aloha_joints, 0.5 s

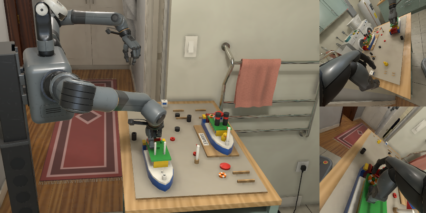R joints 81 113 -97 138 117 -35 -44, 413 -270 955, 3 -2 -100, 40 92 0, 22, tips 16 19 108, 26 71 109, 6 45 66, -13 42 58. L joints 112 106 -101 116 132 -61 -36, 499 296 1131, -2 0 -100, -50 87 1, 19, tips 16 -22 124, 26 -71 125, 6 -44 75, -13 -40 66. Torso joints 665. Base. Camera -42 -1426 1711, 35 84 -42, 93 -37 4
[1.960, 1.846, -1.766, 2.025, 2.296, -1.062, -0.621, 0.20, 0.016, -0.022, 0.124, 0.026, -0.071, 0.125, 0.006, -0.044, 0.075, -0.013, -0.040, 0.066, 1.408, 1.964, -1.694, 2.405, 2.042, -0.615, -0.772, 0.23, 0.016, 0.019, 0.108, 0.026, 0.071, 0.109, 0.006, 0.045, 0.066, -0.013, 0.042, 0.058, 0.665, 0.000, 0.000, 0.000]

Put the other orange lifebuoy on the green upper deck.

[1.960, 1.845, -1.766, 2.024, 2.296, -1.062, -0.621, 0.20, 0.016, -0.021, 0.124, 0.025, -0.071, 0.125, 0.006, -0.044, 0.075, -0.013, -0.040, 0.067, 1.496, 2.042, -1.583, 2.400, 2.167, -0.778, -0.754, 0.20, 0.017, 0.022, 0.108, 0.026, 0.072, 0.109, 0.006, 0.044, 0.075, -0.013, 0.040, 0.066, 0.665, 0.000, 0.000, 0.000]
